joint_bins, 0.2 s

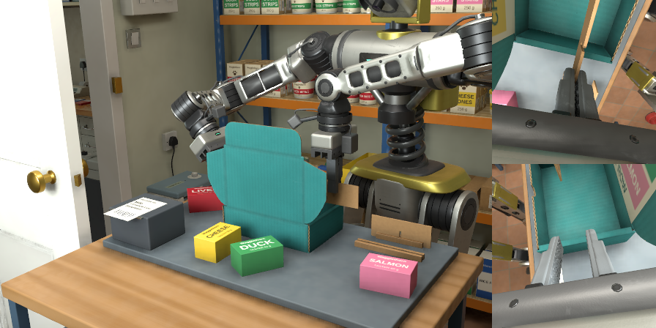R joints 41 56 -42 101 -73 80 -68, 406 -177 983, -11 70 -71, 99 16 0, 30. L joints 105 25 -109 114 -82 73 5, 360 59 997, 0 1 -100, -99 -17 0, 2. Torso joints 470. Base. Camera 1268 749 1390, -66 -69 -29, -71 70 -4

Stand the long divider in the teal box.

128 128 128 128 128 128 128 69 123 96 132 98 134 128 130 1 128 128 128 128
